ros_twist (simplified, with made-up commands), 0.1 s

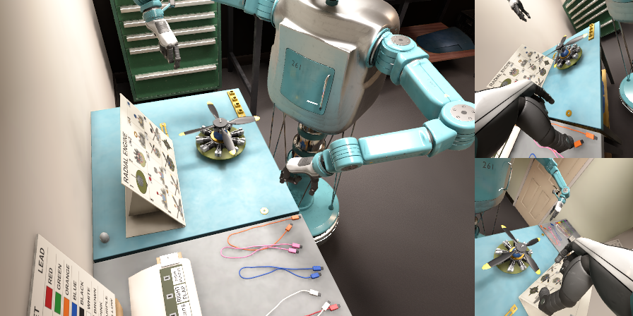R 457 -320 323, 0 0 -100, 26 97 -1, 39, tips 15 10 115, 15 84 116, 6 43 74. L 464 229 159, 0 0 -100, -26 97 0, 51, tips 15 -1 124, 15 -92 126, 6 -43 74. Base. Camera 1072 552 962, -51 -47 -72, -69 72 2

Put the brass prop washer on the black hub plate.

right_twist: {linear: {x: 0.000, y: 0.000, z: 0.000}, angular: {x: 0.00, y: 0.00, z: 0.00}}
right_gripper: {position: 0.038}
right_thumb: {thumb_x: 0.000, thumb_y: 0.000, thumb_z: 0.000}
right_index: {index_x: 0.000, index_y: 0.000, index_z: 0.000}
right_middle: {middle_x: 0.000, middle_y: 0.000, middle_z: 0.000}
left_twist: {linear: {x: 0.071, y: -0.121, z: -0.173}, angular: {x: 0.00, y: 0.00, z: 0.00}}
left_gripper: {position: 0.036}
left_thumb: {thumb_x: 0.001, thumb_y: -0.042, thumb_z: -0.060}
left_index: {index_x: 0.000, index_y: 0.055, index_z: -0.083}
left_middle: {middle_x: 0.000, middle_y: 0.000, middle_z: 0.000}
cmd_vel: {linear: {x: 0.000, y: 0.000}, angular: {z: 0.00}}
